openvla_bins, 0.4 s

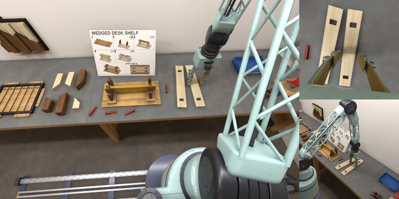R 315 -126 927, 0 51 86, 100 -5 3, 74. Base. Camera 780, 0 -51 -86

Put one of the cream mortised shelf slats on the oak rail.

128 134 138 128 128 128 107 128 128 128
